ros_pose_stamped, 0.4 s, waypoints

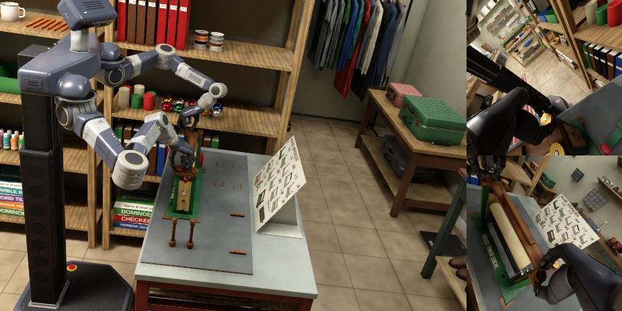R 424 -35 234, 1 1 -100, 86 51 1, 35, tips 15 21 124, 24 71 126, 6 72 125, -10 40 62, -22 39 57. L 421 316 233, 0 0 -100, 100 1 0, 18, tips 17 -30 124, 23 -63 124, 5 -63 125, -10 -43 56, -22 -42 51. Base. Camera 512 -1580 1114, 6 89 -46, 99 0 14
right_pose: {position: {x: 0.4236, y: -0.0354, z: 0.2336}, orientation: {x: 0.496, y: 0.868, z: 0.005, w: 0.002}}
right_gripper: {position: 0.0354}
right_thumb: {thumb_x: 0.0151, thumb_y: 0.0213, thumb_z: 0.1242}
right_index: {index_x: 0.0239, index_y: 0.0711, index_z: 0.1258}
right_middle: {middle_x: 0.0063, middle_y: 0.0723, middle_z: 0.1251}
right_ring: {ring_x: -0.0100, ring_y: 0.0403, ring_z: 0.0618}
right_little: {little_x: -0.0216, little_y: 0.0394, little_z: 0.0570}
left_pose: {position: {x: 0.4212, y: 0.3159, z: 0.2331}, orientation: {x: 0.704, y: 0.710, z: 0.001, w: 0.000}}
left_gripper: {position: 0.0178}
left_thumb: {thumb_x: 0.0168, thumb_y: -0.0302, thumb_z: 0.1240}
left_index: {index_x: 0.0233, index_y: -0.0630, index_z: 0.1245}
left_middle: {middle_x: 0.0051, middle_y: -0.0629, middle_z: 0.1247}
left_ring: {ring_x: -0.0101, ring_y: -0.0432, ring_z: 0.0558}
left_little: {little_x: -0.0218, little_y: -0.0419, little_z: 0.0512}
base: {forward: 0.0000, left: 0.0000, turn_left: 0.000}

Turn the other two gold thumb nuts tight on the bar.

right_pose: {position: {x: 0.4234, y: -0.0356, z: 0.2336}, orientation: {x: 0.496, y: 0.868, z: 0.005, w: 0.002}}
right_gripper: {position: 0.0339}
right_thumb: {thumb_x: 0.0147, thumb_y: 0.0215, thumb_z: 0.1243}
right_index: {index_x: 0.0240, index_y: 0.0710, index_z: 0.1258}
right_middle: {middle_x: 0.0063, middle_y: 0.0717, middle_z: 0.1252}
right_ring: {ring_x: -0.0100, ring_y: 0.0393, ring_z: 0.0648}
right_little: {little_x: -0.0214, little_y: 0.0392, little_z: 0.0587}
left_pose: {position: {x: 0.4202, y: 0.3153, z: 0.2332}, orientation: {x: 0.706, y: 0.708, z: 0.001, w: 0.000}}
left_gripper: {position: 0.0238}
left_thumb: {thumb_x: 0.0172, thumb_y: -0.0266, thumb_z: 0.1243}
left_index: {index_x: 0.0226, index_y: -0.0665, index_z: 0.1246}
left_middle: {middle_x: 0.0049, middle_y: -0.0663, middle_z: 0.1248}
left_ring: {ring_x: -0.0102, ring_y: -0.0428, ring_z: 0.0557}
left_little: {little_x: -0.0213, little_y: -0.0415, little_z: 0.0515}
base: {forward: 0.0000, left: -0.0001, turn_left: 0.000}
